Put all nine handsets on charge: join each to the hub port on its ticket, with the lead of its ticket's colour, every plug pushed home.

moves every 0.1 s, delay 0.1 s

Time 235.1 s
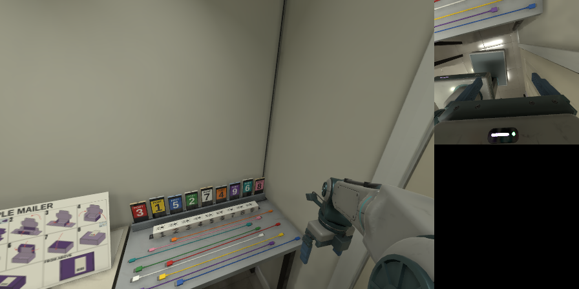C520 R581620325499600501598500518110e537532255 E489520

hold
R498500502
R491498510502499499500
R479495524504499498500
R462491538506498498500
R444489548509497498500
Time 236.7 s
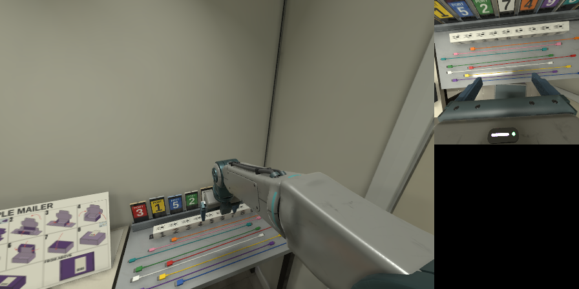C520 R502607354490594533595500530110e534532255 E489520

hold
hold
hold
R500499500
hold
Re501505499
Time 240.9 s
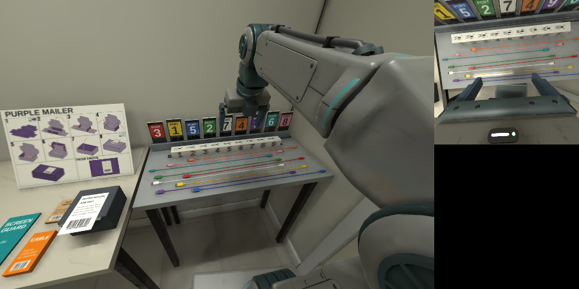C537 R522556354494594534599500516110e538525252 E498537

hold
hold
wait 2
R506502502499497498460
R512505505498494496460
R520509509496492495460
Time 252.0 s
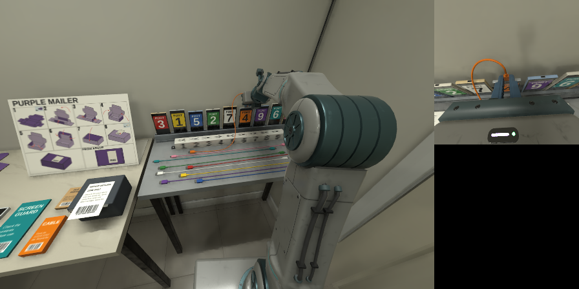C538 R540572424488561579599499515011e539528292 E498538

R500514502497500500500
R500515503
R500514503497500499500
R500516503
R500501502500500500500
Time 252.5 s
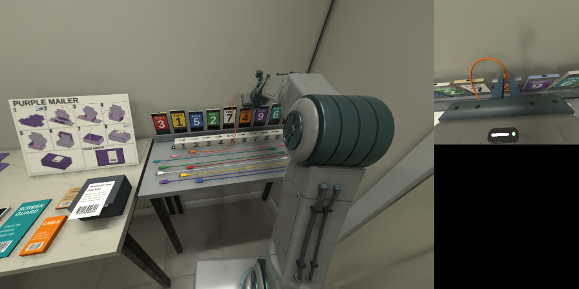C538 R540573425489561579599499515011e539528293 E498538

R500502501498500500500
hold
hold
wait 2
R501502500498500500500
R501502499
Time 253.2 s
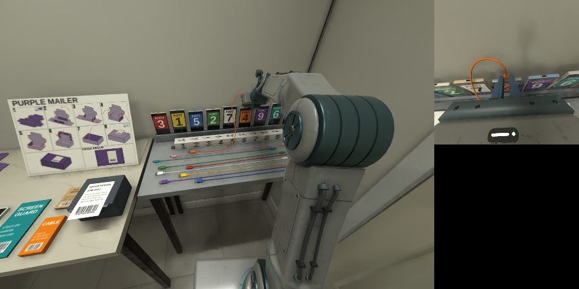C538 R540573424489562578599499515011e539528292 E498538

hold
R501502498
hold
hold
R500500500500500500500
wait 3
R500500500500500500517
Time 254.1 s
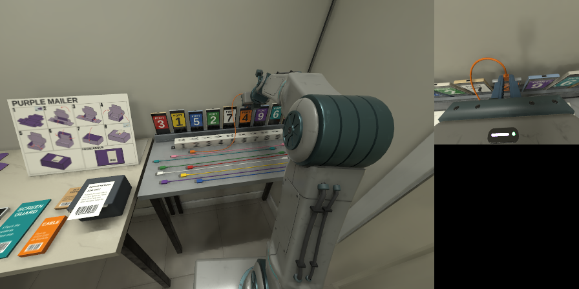C538 R540573424489562578599499515011e539528292 E498538

hold
hold
hold
R501499496499500500500
R502497488497501501500
R504494478496502502500
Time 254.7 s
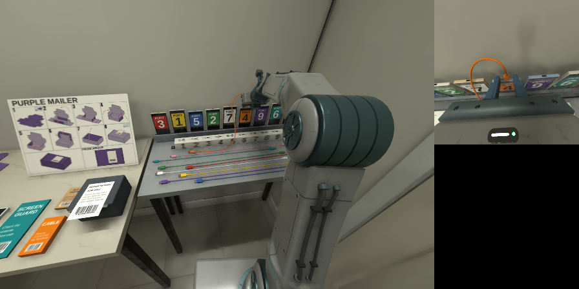C538 R540573423489563577599499515028e539528290 E498538

R506493469494504504500
R507492464492506506500
R506493461489508508500
R505495462488510510500
R505497465487511510500
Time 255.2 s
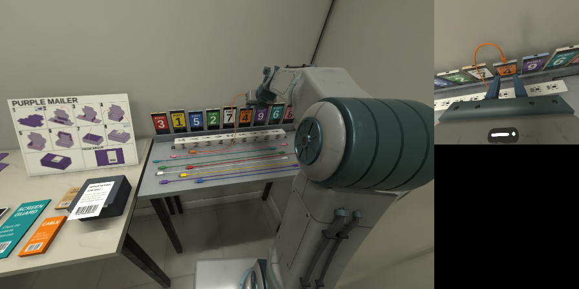C538 R543569406489571569599511505028e538525278 E498538

R501499469487511511500
R496501473486510511500
R491503476486510511509
R487504479487510510500
R483505481487510510500
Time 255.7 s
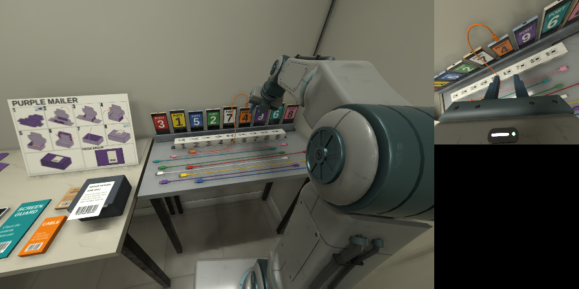C538 R541570392485583554594528482037e538524273 E498538

R481506483487510510500
R479507485486511511500
R478507486487511511500
R476508487487510511500
R475508488487510510500
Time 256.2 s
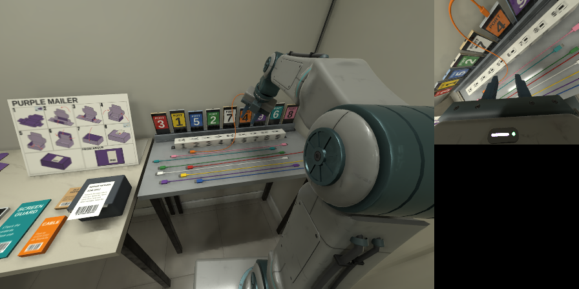C538 R531573384478590538582538458037e537524275 E498538

R474508489487510510500
R473509490487510511500
R472510490487510511500
R471510491487510511500
R471509491487510511500
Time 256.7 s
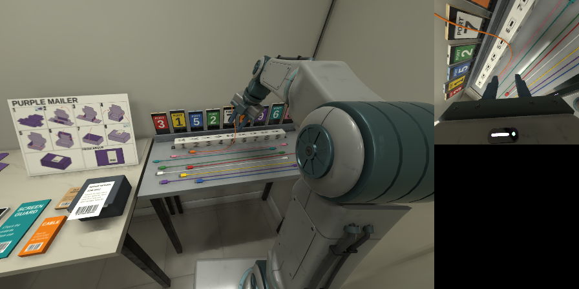C538 R517578378466591522565540435037e536525278 E498538

R471510492487511511500
R471511493487511510500
R471511493487510510500
R473511493487510511500
R473511494487510511500
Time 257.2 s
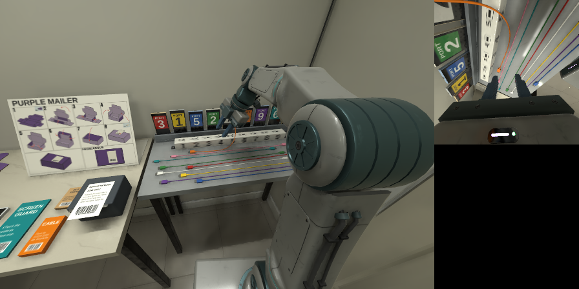C538 R502583375452587509544533417037e535526283 E498538

R473512495487510511500
R474513497487510511500
R475514499488511511500
R476516502488511510500
R478519505487510510500
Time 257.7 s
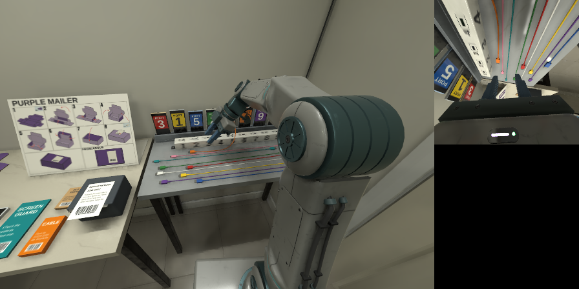C538 R488590373436577501520518404037e534527288 E498538

R482522511487510511500
R485526515489510510500
R487528515491508508500
R487527512493506506500
R490523507496504504500
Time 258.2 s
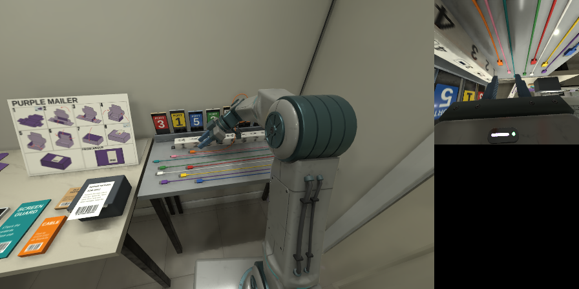C538 R480602379425566498505502400037e534532301 E498538

R492516502
R496508500
R499503500500500500500
hold
hold
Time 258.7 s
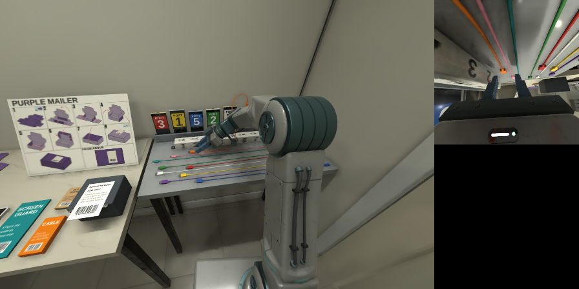C538 R478608381424564498502500400037e533533304 E498538

R495502502500499500485
R491504504501498500500
R488506505501497500500
R489506504501497500500
R491507503
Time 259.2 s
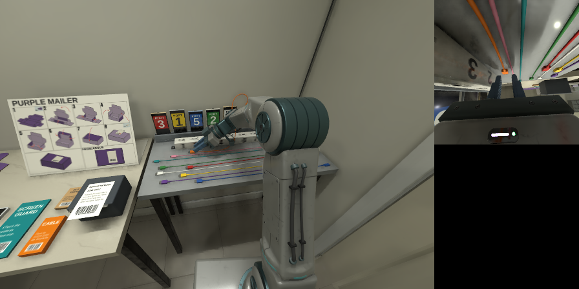C538 R473610382424564496506501400022e532535307 E498538

R494507501
R497507500
R499505500
R500504500
hold
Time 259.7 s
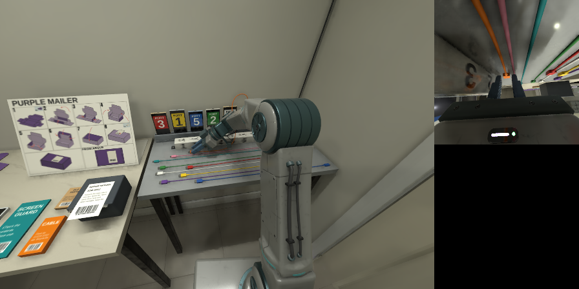C538 R472613383424564496506501400022e531535309 E498538

hold
R500501500500500500478
hold
hold
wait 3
R501494501502498498500
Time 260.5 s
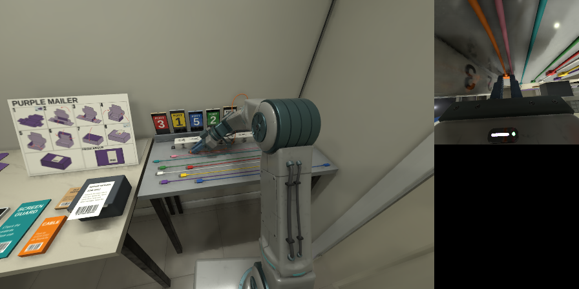C538 R472613383423564496506501400014e531536309 E498538

R502487500504496496500
R503480500507494495500
R504478499509492494500
R507479500510490492500
R509480499511489491500
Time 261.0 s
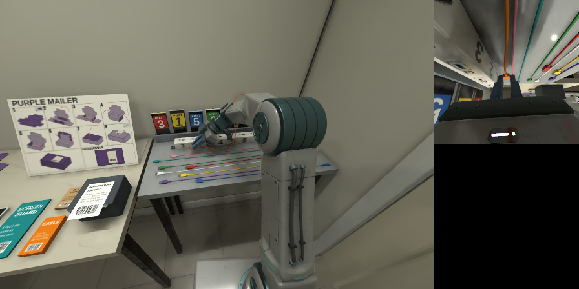C538 R474604382431572496518512402014e531533304 E498538

R510483498512489490500
R511485498513488490500
R512488498512488490500
R513489499512488490500
R513491498512488490500
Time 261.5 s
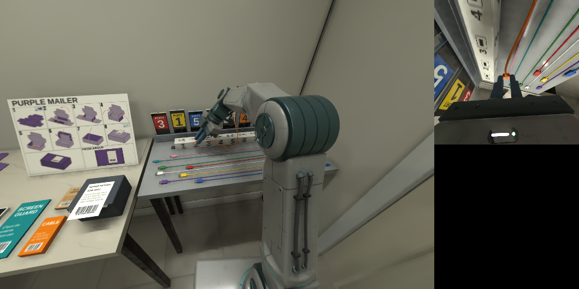C538 R480597381445583499541526413014e530531298 E498538

R513492498513488490500
R513493498513489490500
R514494498513489490500
R514495498512488490500
R515496498512488490500
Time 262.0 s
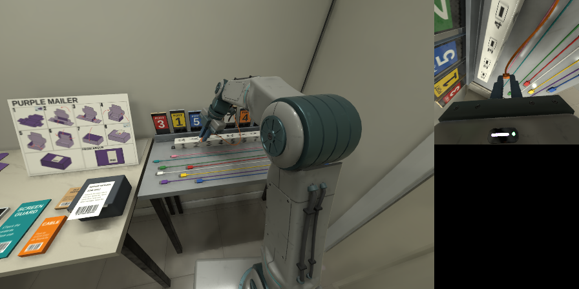C538 R487593380460591509563535430014e531528291 E498538

R514496497512488490500
R515497498513489490500
R514498498512489490500
R515498498512488490500
R515498498512488490500
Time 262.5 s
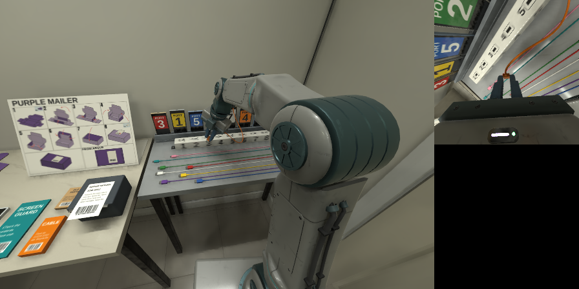C538 R494592379473594522581535453014e532526283 E498538

R515497499513488490500
R514498499513489490500
R514498499513489490500
R514498500512489490500
R514499501512488490500
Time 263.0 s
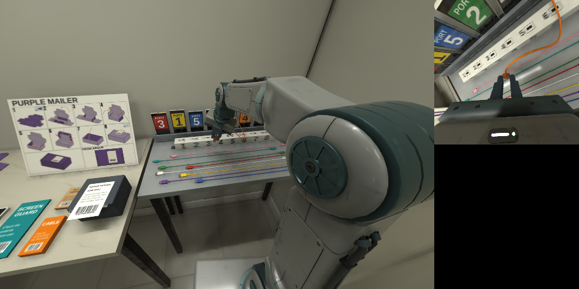C538 R501591379483591538594527478014e534524273 E498538

R513500502512488490500
R513500502513488490500
R512500503513489490500
R511502506513489490500
R507507515512489490500
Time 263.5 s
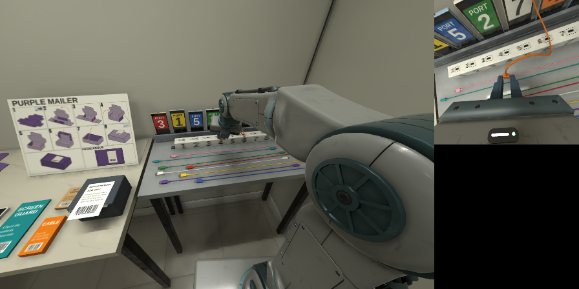C538 R508591380489583555599512502014e535524266 E498538

R503512524511490491500
R499513532508492493500
R496511533506495496500
R495507530
R496504522502499499500
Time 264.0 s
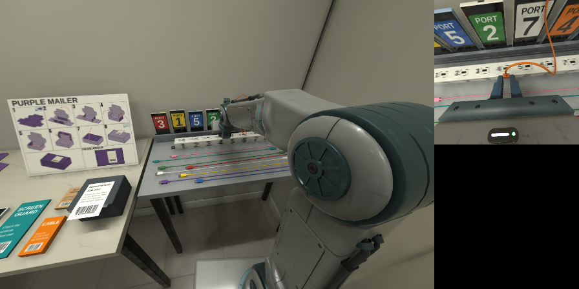C538 R507597395491577564599500515014e533525277 E498538

R498501512
hold
hold
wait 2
R500501501
R500502502
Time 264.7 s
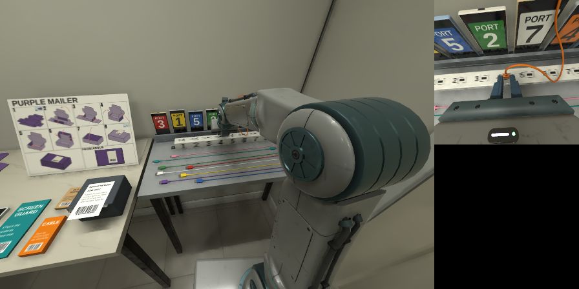C538 R507597398491576564599499515014e533525280 E498538

R499503503500500501500
R499503503
R499503503
R500504503
R500504502
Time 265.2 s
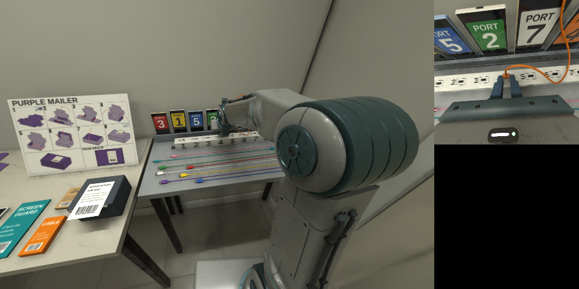C538 R506599399490576564599500515014e532525282 E498538

R500505501
R500506500499500500500
R500507500
R500508501
R500510501
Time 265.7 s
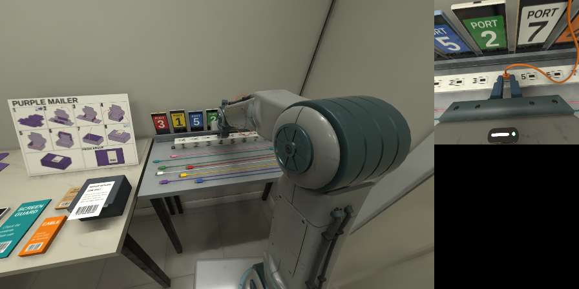C538 R506600400490576564599500515014e532526283 E498538

R500511502498500499500
R500512501497500499500
R500514502
R500516501
R500517501496500500500
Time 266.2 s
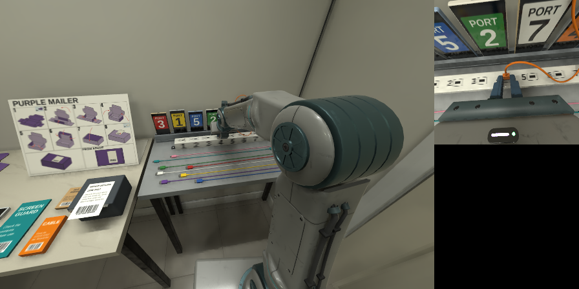C538 R506602401490576564599500515015e532526285 E498538

R500516502
R500515502
R500501501500500500500
hold
hold
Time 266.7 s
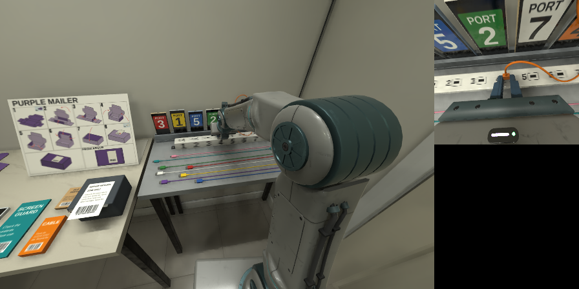C538 R506602400490576564599501515014e532526284 E498538

hold
hold
hold
R500501501500500500517
hold
hold
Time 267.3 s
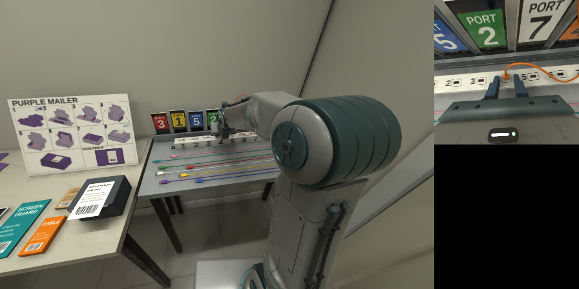C538 R506603401490576564599501515031e532526284 E498538

hold
R500499499
R501496493499501500500
R502493485498502501500
R504488476496504503500
R505484472494507505500
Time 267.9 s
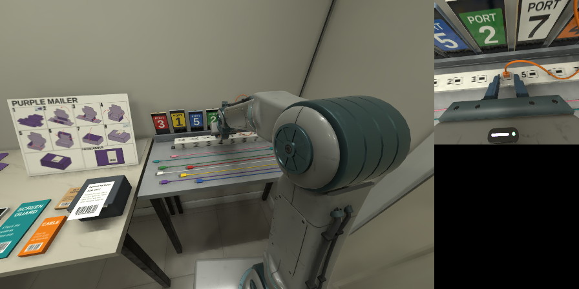C538 R507601397490577563599502514031e533525279 E498538

R505482471491509506500
R504482473489511507500
R502484476488512508500
R499486479488513509500
R494489483487513509500
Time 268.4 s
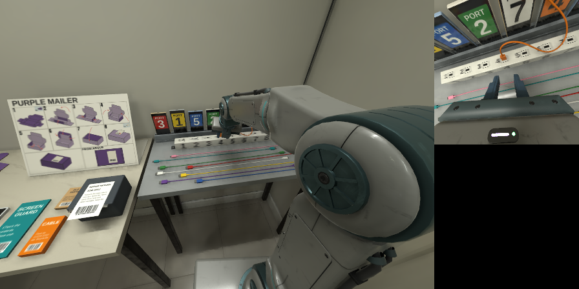C538 R508592382490586550598517492031e535524270 E498538

R490491486487513508503
R487494488488512508500
R484495489488513508500
R482496490488513509500
R480497491488513509500
